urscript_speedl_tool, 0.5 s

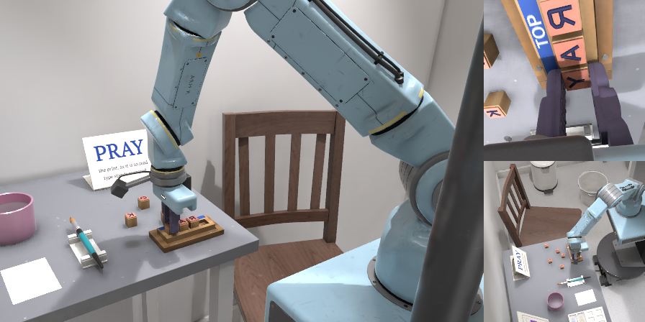R -126 439 759, 0 100 0, 58 0 -82, 19. Camera 1281, 2 37 93, 100 -4 0

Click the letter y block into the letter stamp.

speedl(in_tool([0.000, -0.001, 0.000, 0.00, 0.00, 0.00]), a=5)
rq_move(255)
